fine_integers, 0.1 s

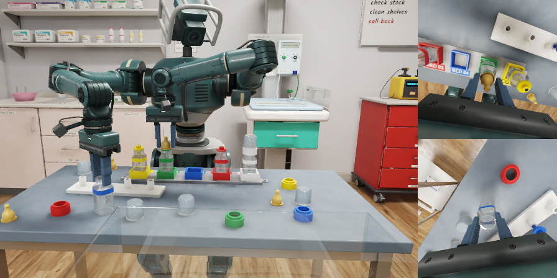R 568 -152 89, 0 0 -100, -61 -80 0, 33. L 325 -36 122, -1 1 -100, 2 -100 -1, 35. Base. Camera 1267 150 354, -97 -5 -22, -5 100 1
56764,-15184,8917,-29754,10051,-35,3342,32492,-3648,12227,-31347,-277,80,3481,0,0,0

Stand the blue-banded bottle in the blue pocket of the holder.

56763,-15164,8963,-29749,10037,-48,2765,32502,-3637,12250,-31353,-293,69,3908,-5,-1,0
